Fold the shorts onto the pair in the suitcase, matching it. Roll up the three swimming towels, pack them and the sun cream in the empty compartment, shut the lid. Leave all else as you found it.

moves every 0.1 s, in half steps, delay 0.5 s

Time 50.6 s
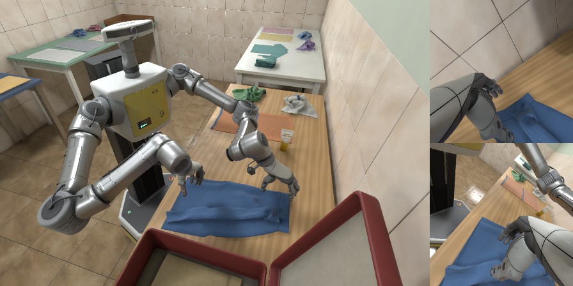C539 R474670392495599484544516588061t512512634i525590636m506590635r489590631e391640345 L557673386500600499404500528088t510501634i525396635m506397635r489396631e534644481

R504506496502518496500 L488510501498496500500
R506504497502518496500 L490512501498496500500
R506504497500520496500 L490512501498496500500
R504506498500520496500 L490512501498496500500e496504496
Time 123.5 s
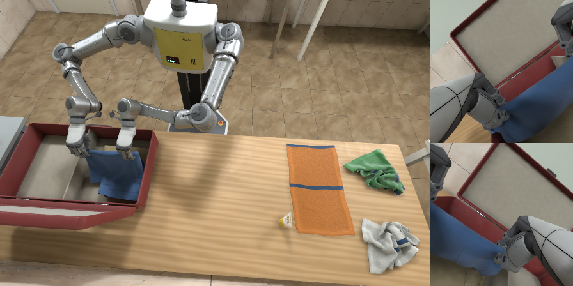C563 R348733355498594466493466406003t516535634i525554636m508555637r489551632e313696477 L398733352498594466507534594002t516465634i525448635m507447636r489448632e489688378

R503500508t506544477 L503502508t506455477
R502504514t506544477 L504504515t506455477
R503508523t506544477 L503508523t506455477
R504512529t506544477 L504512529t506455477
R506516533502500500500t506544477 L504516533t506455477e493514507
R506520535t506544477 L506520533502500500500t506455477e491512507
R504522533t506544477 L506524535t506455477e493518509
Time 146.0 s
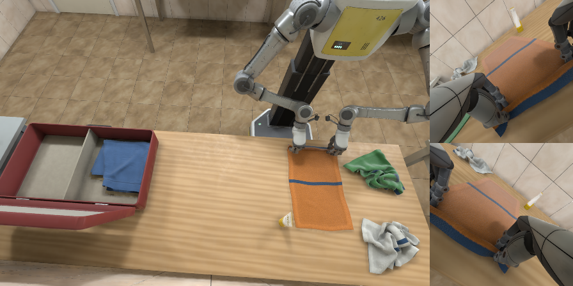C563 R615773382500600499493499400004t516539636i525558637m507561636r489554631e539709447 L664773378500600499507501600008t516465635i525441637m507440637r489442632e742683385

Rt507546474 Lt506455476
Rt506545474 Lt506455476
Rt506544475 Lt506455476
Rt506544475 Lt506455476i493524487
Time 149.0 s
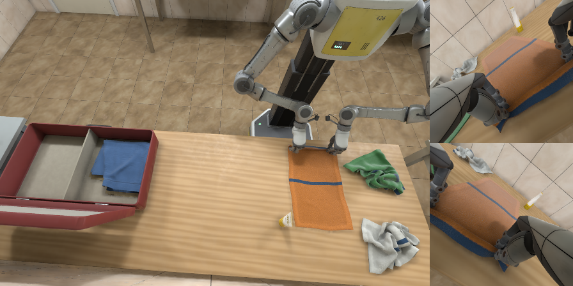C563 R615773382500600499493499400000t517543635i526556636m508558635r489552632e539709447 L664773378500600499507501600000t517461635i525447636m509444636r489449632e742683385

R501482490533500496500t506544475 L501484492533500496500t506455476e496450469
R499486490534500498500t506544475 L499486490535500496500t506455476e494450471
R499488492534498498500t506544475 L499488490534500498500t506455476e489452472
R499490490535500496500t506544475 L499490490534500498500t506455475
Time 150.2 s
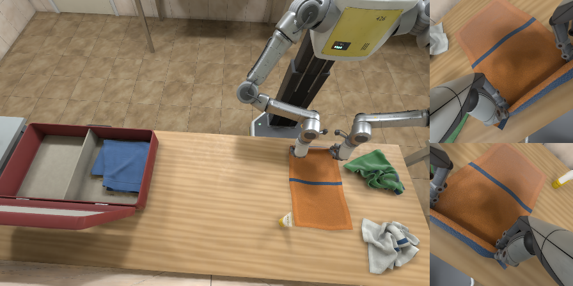C563 R615767379504583556494556418000t517542635i526556636m508558635r489552632e542701423 L664767375504583556506444582000t517461635i525446636m509444636r489449632e738661372

R500508488531500498500t506545475 L499510490531500496500t506456476i493525487
R501510492527500497500t506545475 L501510492527502497500t506456476
R501508494520500499500t506545475 L501508496520502499500t506456476m496517492
R499506496514500500500t506545475 L500506498514500498500t506456476
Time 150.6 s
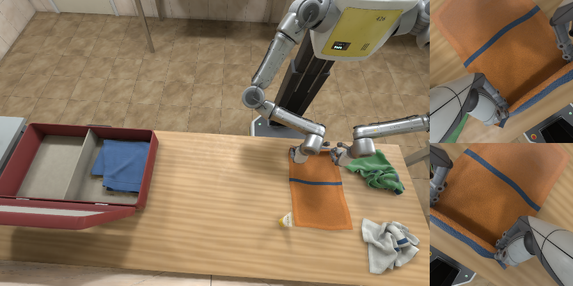C563 R615767375505564576495577436000t517542635i526555636m508557634r489552632e548698413 L664767372505565576505424565000t517460634i525447635m510443636r489449632e731658368

R500504498508500501500t506545475 L502504500508500499500t506456476m497517491
Rt506545475 L500500502504500501500t506457476
Rt506545475 L500500502t506457476
Rt506545475 Lt506457476m498515492
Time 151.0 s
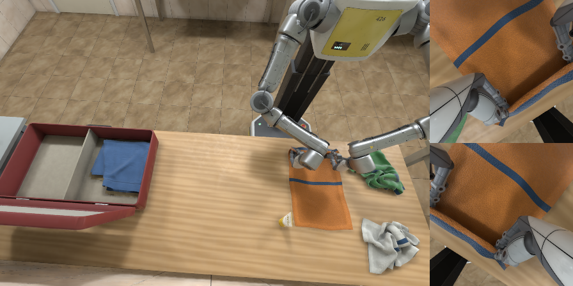C563 R615768373507544589497590456000t517542635i526555636m508557634r489552632e557697405 L664768369506545589503411545000t517459635i525447635m510443636r489449632e722664369

Rt506545475 Lt506457476
Rt506545475 Lt506457476
Rt506545475 Lt506457476
Rt506545475 Lt506457476
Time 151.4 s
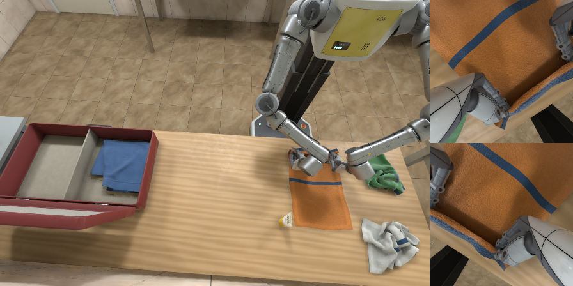C563 R615768372507538592497593462000t517542635i526555636m508557634r489552632e561696403 L663769369506538592503407537000t517458634i525447635m507445636r489449632e718668370

Rt506545475 Lt506457476
Rt506545475 Lt506457476
R499500496t506545475 L501498496t506457476
R498502486t506545475 L500498486t506457476
R499502480t506545475 L499500480t506457476
R499502478t506545475 L499500480t506457476
R498502486t506545475m498488494 L500500488t506457476
Rt506545475 L501500496t506457476
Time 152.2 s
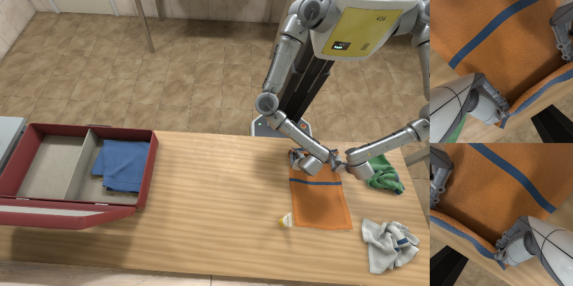C563 R615769372507538592497592462000t517542635i526555636m508557634r489552632e561696403 L663769369506538592503407538000t517458634i526447635m507445636r489449632e718668370

Rt506545475 Lt506457476
Rt506545475 Lt506457476
Rt506545475 Lt506457476
Rt506543476i493476488m498489494 Lt506458477i492524487m498514492r500499500
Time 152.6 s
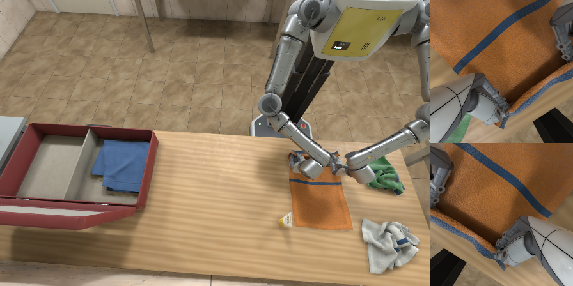C563 R615769368507538592497593462000t517542635i526555636m508557634r489552632e564695400 L663769365506538592503407537000t517458634i526447635m507445636r489449632e715669370

R498500500t503529486i496487493m499496497r500506500 L500498500t503472487i496511495m499506495r500493500
R498500500502500500500t500505496i498504498m500507499r500511500 Lt500495497i499495499m499493498r500489500
Rt498491499i500513499m501512500r500515500 Lt498509500i500485500m499486500r500486500
Rt498488499i499514499m500514501r500510499 L502500500t498512500i500483500m499486499r500491499
Rt498488501i500512500m500515503r500508500 Lt498513501i499487499m500484501r500491500
R500506498t499494500i500504500m500517503 Lt499506501i499496500m499483502
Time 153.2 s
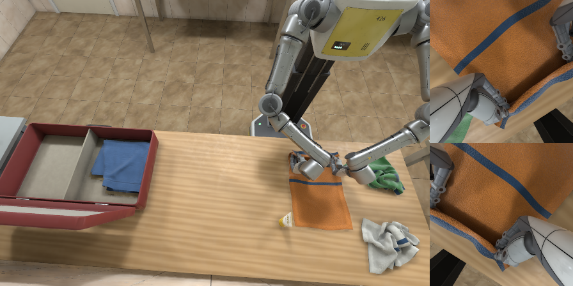C563 R615769367507538592497592462000t517542635i526555636m506557635r489552632e564695400 L663769364506538592503407538000t517458634i526447636m508445636r489449631e715669370

Rt500499501i500499501m500518504 Lt500501501i500502500m500481503
Rt500502500m501519503 Lt500498500m500480503
R499508496m501520503 L504508497m500479503
R499506494m501520503 L503508494m500478504r500499500
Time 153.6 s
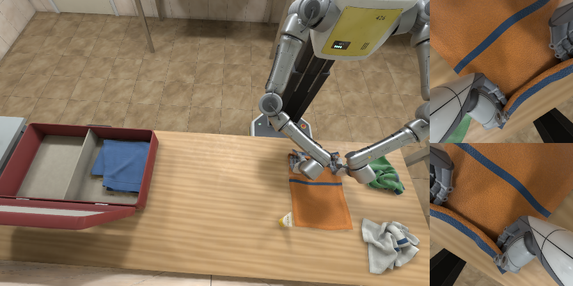C563 R615768368507538592497592462014t516533634i525569635m506560632r489566631e564694400 L663768364506539592503408538015t516466634i525430636m506441633r489435631e715668370

R499506492m501521503 L503506492m500477504
R497506492m501521503 L503506490m500477503
R497506494m501520503 L503506490m501478503
R497506494m501520502 L503506492m501478502
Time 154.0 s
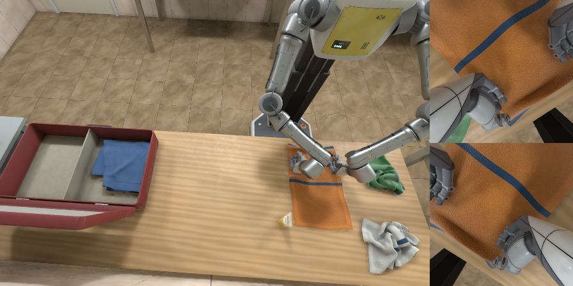C563 R615768368507539592497592461019t515531634i525570636m506563633r489569631e564694400 L663768364507539592503408539019t515469635i525430636m506438633r489430631e715668370

R499508494m500519502 L503506494
R499508494 L503506494m501479502
hold
Rm500517502 L503508496
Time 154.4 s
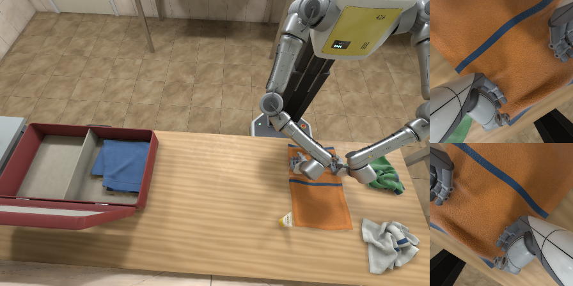C563 R615767366507539592496592461020t515532634i525569636m507567634r489570631e565694399 L663767363506540591503408540020t515468634i525431636m506434634r489430631e715668370

R498508498 Lm501482502
hold
Rm501515501
Lm501483501
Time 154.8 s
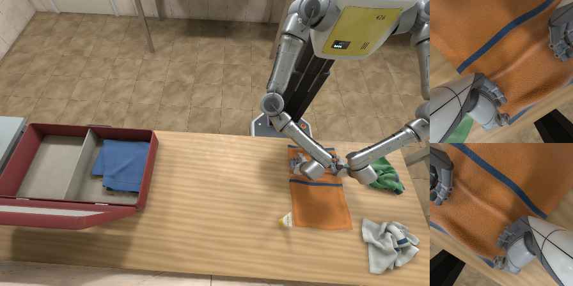C563 R615767365507539592497592461022t515532634i525569636m506571635r489570631e565693398 L663767362506540592503408540022t515468634i525431636m506429635r489430631e714668370

R497506496502500498500t500498500i500503500m501517501r500503500 L501506494504500501500t500503500i500498500m500481501r500498500
R496500483498500500500t499494500i500506499m501522500r500507500 L500502482500500500500t499506500i500494500m500477500r500494500
R495494473494500499500t499491500i500509500m500525499r500509500 L500494472494500501500t499509500i500491500m500473499r500491500e491490495
R496488469488500500500t498489500i500511500m500527498r500511500 L500488470488500502500t498510500i500489500m500471498r500490500e501478490
R497482475480500501500t498489500i500511500m499528498r500511500 L501482476482502502500t498511500i500489500m500471497r500489500
R499476492471500502500t498490500i500510500m499526498r500510500 L502476488473502503500t498510500i500490500m500473497r500490500
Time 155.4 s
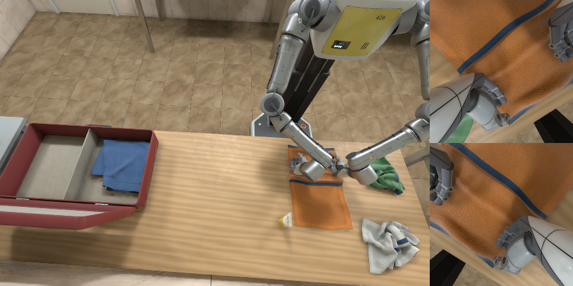C563 R615767365507539592497592461022t515532634i525569636m506571635r489570631e566693398 L663767362506540592503408540022t515468634i525431636m507429636r489430631e714668370

R499472506467500502500 L503472504467500504500
R500472512466500502500m500508499e444496527 L502470512465500504500m500491500r500497500
R500472514465500504500m500489502 L502470514465500504500m500508503
R500478514465500504500m501483503 L500478514465498504500m500516503
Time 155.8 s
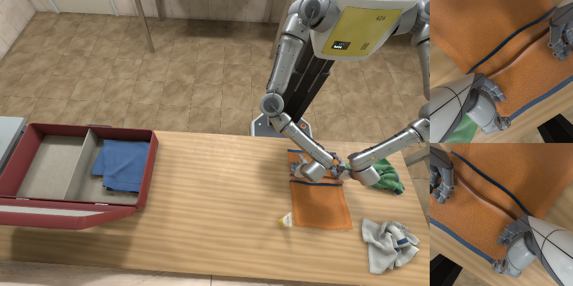C563 R614765360507545589496589455042t514523634i525579636m507584634r489579632e564692397 L662765356506546589503411546042t514477634i525422636m506416634r489421631e715664368

R502484514466500502500m500482502 L502484514465498504500m500518502e530478502
R502490514466500502500 L502490514467500504500m500512501e524488503
R502494514464500501500m500495500 L502494516467500504500e525506507
R502496516464500501500 L502496516465500504500m500503500
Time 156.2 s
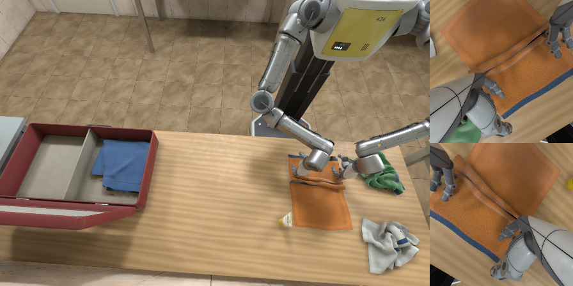C563 R614760358505565576495576435069t513514634i525588636m506609632r489589632e553691402 L663760355506565575504424565069t513486634i525412636m506390632r489411631e725652365

R502496518466500502500 L502496518463500503500
R502498518465500504500 L502498518463500503500
R504498519465500504500 L502500518465500504500
R503500521463500503500 L502500518466500502500
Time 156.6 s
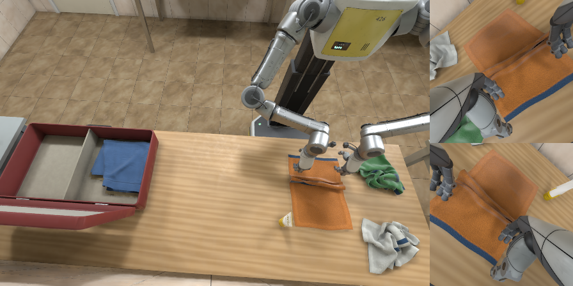C563 R614757360504583556494556417060t512513634i525588636m506590635r489589632e544692410 L663757356504583555506445583060t512487634i525412636m506409635r489411631e732646366

R501500522464500501500 L502500518464500501500e506540515
R501500522464500501500 L503502523463500503500e502544516
R501500522465500504500 L503502521465500504500
R501502520471500502500 L502502518472500500500
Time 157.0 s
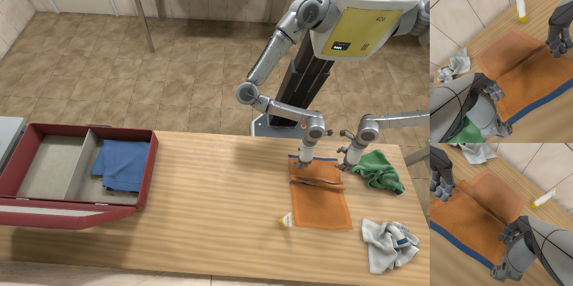C563 R614757362502595531493531405059t512513634i525588636m506588635r489589632e539696419 L663757359502595530507469595059t512487634i525412636m506412635r489411631e739652369

R502502516475500503500 L502502514476500501500
R500502512482500502500e499506520 L503504510482500500500
R501502510488500500500 L503502508488500500500
hold
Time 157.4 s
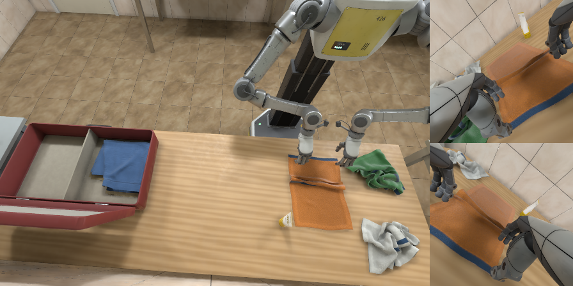C563 R614756365501600507493507401059t512513634i525588636m506588635r489589632e537701430 L663756361500600507507493599059t512487634i525412636m506412635r489411631e741661373

L500500502498500500500
R502500502
hold
Rt500502500i500498500m500498500r500497500 L502500502t500498500i500502500m500502500r500502500
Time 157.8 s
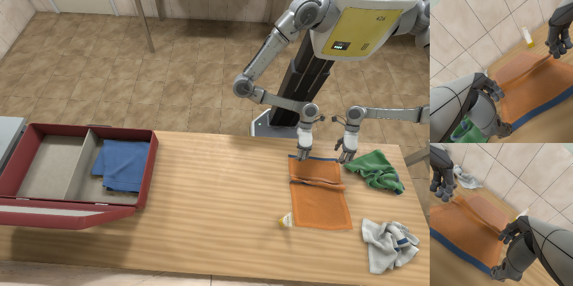C563 R615756368499599485493485401059t512513634i525588636m506588635r489589632e537705437 L663756364499599485507515599059t512487634i525412636m506412635r489411631e740669376

R500502500502500500500t501505500i500494500m500494500r500494500 L502502500502500500500t501495500i500506500m500506500r500506500
R500504498t501508500i500491500m500491500r500491500 L500504498t501492500i500509500m500509500r500509500
R501508496504498501500t502510500i500489500m500490500r500490500 L500508498504500499500t502490500i500511500m500511500r500511500
R501512494508498499500t502511500i500495500r500495500 L500512498508498499500t502490500i500506500m500505500r500505500
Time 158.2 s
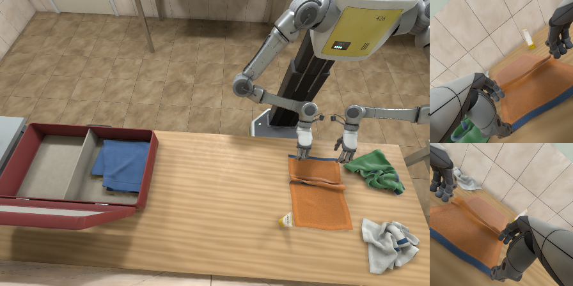C563 R614757368499598483493483402059t512513634i525588636m506588635r489589632e537705438 L663757364498598483507517598059t512487634i525412636m506412635r489411631e740670376

R499514494508500499500t501503500i500495500m500495500r500494500 L501514496510498499500t501496500i500506500m500505500r500505500e495492493
R499514494508500499500t500503500i500496500m500496500 L501516494510500499500t501497500m500504500r500504500
R501516494510500499500t500503499i500496499m500499500 L499516496508500499500t500496499i500504499m500502500
R501518494510498499500t500499500i500499500 L501518496510498499500t500500499i500501500r500501500
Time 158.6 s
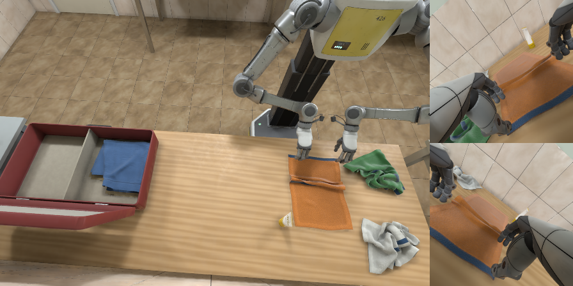C563 R615758368499599484493484402046t513519634i525581636m506581635r489582632e537705438 L663758364499599484507516598046t513481634i525419636m506419635r489418631e740670377

R501518496510498499500t500501500i500499500m500499500 L500518498510498499500t500499500i500501500m500501500r500501500
R500518500510500499500t500509498i500495499m500497499 L500518500508500501500t500492498i499505499m500503499
R500520500t500499500i500499500m500500501e503498490 L500520500506500501500t501484496i499509497m500505498
R500518500502500500500t500499500i500502500m500501500 L502520500t500501500i500498500m500499500
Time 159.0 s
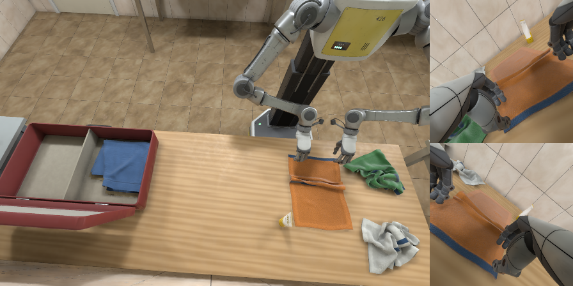C563 R614761366499600491493491401032t514526634i525574636m506574635r489575632e537705436 L663761363500600491507509599032t515474634i525426636m506426635r489425631e739669376

R500516502i500503500m500500501 L502516502t499507502m500498501e492506501
R502514502m500499500 L502512502
R502510502 L500510502
R500506502i500500501 L500506502
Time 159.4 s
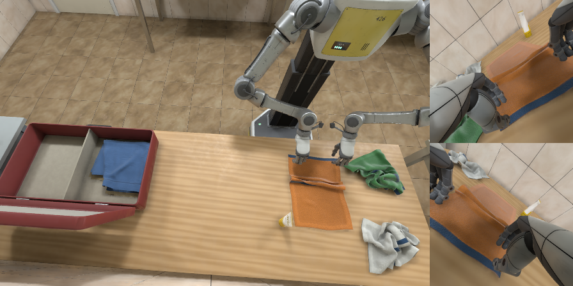C563 R614766365500600499494499400024t515531633i525571635m506573635r489574632e538704434 L663766363500600498506502600023t516468633i524430635m506428635r489427631e739670376

L500502502
hold
hold
hold
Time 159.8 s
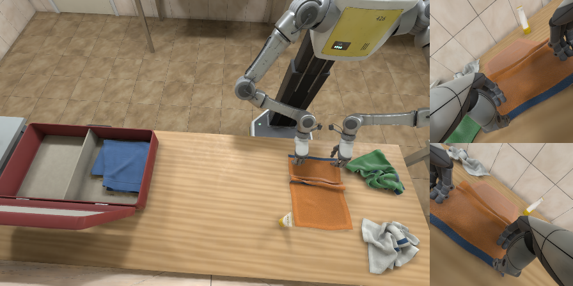C563 R614769365500600499494499400029t515528634i525573635m506573636r489574632e539705434 L663769363500600499506501600028t515471634i525427635m506427635r489427631e738671376

hold
R502504502 L502504502
R502510502 L502510502
R500512502 L500512502
R500512502 L500510500
L500506500
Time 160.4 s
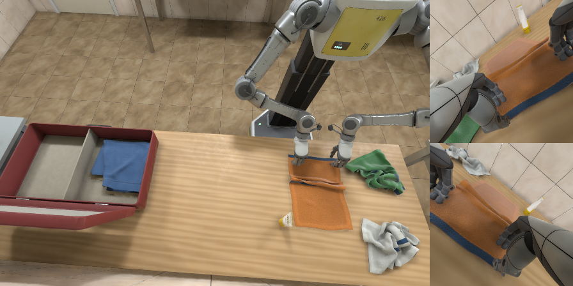C563 R614770365500600499494499400029t515528634i525573636m506573636r489574632e539705434 L663770363500600499506501600029t515472634i525427635m506427635r489427631e738672377

hold
hold
Rt500500501i500497500m500498500r500498500 Lt500498500i500501500m500501500r500502500
Rt501503501i500494500m500495500r500494500 Lt501494500i500504500m500504500r500505500
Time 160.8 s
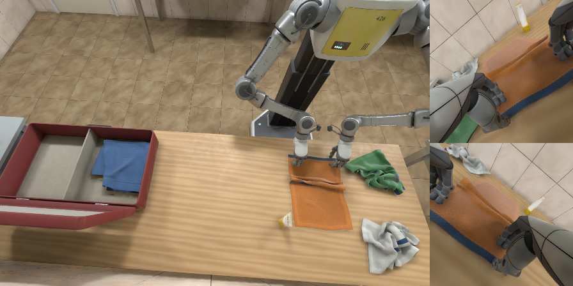C563 R614773365500600499494499400029t515528634i525573636m506573636r489574632e540706434 L663773363500600499506501600029t515472634i525427635m506427635r489427631e738674377

R500502502i500493500m500495500 Lr500505500
Rt501506500i500493500m500495500r500494500 Li500504500m500504500r500505500
Rt501506500i500493500m500495500r500494500 Lt501496500i500504500m500504500r500505500
Rt501506500i500493500m500495500r500494500 Li500504500m500504500r500505500
Rt501506500i500492499m500495500r500494500 Lt501496500i500504500m500504500r500505500
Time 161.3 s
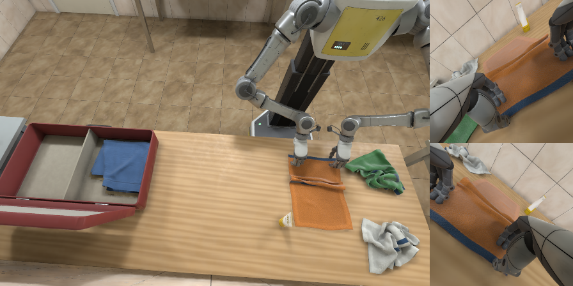C563 R614773365500600499494499400028t515528634i525572636m506572635r489573632e540706435 L663773362500600499506501600027t515471634i525427635m506428635r489428631e737674378

Rt501506500i500492499m500495500r500494500 Lt501496500i500505500m500504500r500505500
Rt501506500i500492499m500495500r500494500 Li500505500m500504500r500505500
Rt501506499i500494499m500495500r500494500 Lt501496500i500505500m500504500r500505500
Rt501507499i500495499m500495500r500494499 Lt501496500i500506500m500504500r500505500
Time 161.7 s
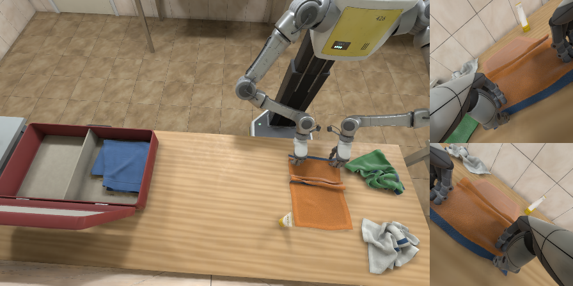C563 R614773365500600499494499400015t516533635i525564636m506565635r489565632e540706434 L663773362500600499506501600017t516465634i525432635m506433635r489434631e737674378

Rt501504499i499499500m500494500r500495499 Li500506499m500504500r500505500
Rm500494499 Lt501496500i500506499m500504500r500506500
Rt501506499i499498500m500498499 Lt501495500i500507500m500505500
Rt503522493i498489496m499495497 Lt500499500m500506500
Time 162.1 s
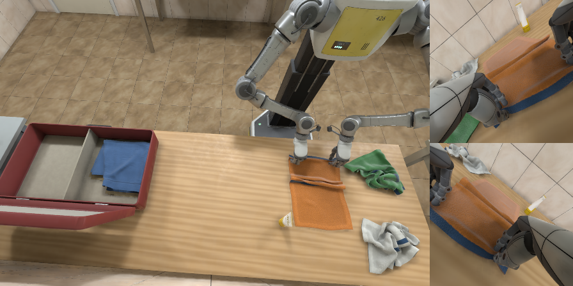C563 R614773365500600499494499400003t516538635i525555636m506559636r489558632e540706434 L663773362500600499506501600008t517461634i525437636m506438635r489441632e737674378

Rt505537483i495481491m499490494 Li499505499m500504499
Rt507547475i493475487m499486492 Lt502480493i497511496m500507497
Rt507546475m499486492 Lt505463484i495518491m499510494
Rt506545475 Lt507453474i494525486m499514492
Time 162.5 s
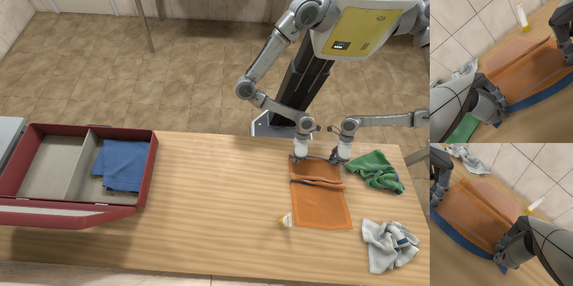C563 R614773365500600499494499400002t516537636i525554636m507556636r489552631e540706434 L663773362500600499506501600002t517459635i526441636m506440636r489447632e737674378

Rt506545475 Lt507454475i493524487
Rt506545475 L502504502t506455475
Rt506545475 Lt506456475
Rt506545475 Lt506456475
